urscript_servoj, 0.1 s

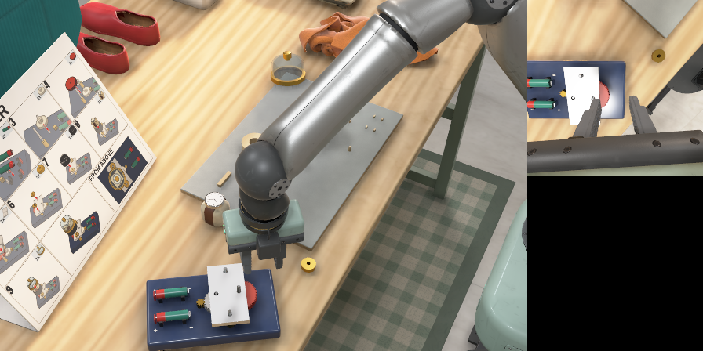R joints -12 35 37 101 -31 55 -69, 453 313 114, 4 -6 -100, -75 -66 1, 38. Torso joints 514. Base. Camera 121 909 1027, 33 -60 -73, -87 -49 0
servoj([-0.2047, 0.6124, 0.6426, 1.7608, -0.5353, 0.9543, -1.2038])
rq_move(166)
set_torso([0.514])
set_base([0.000, 0.000, 0.0000])

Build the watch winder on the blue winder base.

servoj([-0.0611, 0.5473, 0.6782, 1.9384, -0.5178, 0.8338, -1.3327])
set_base([0.000, 0.000, 0.0001])
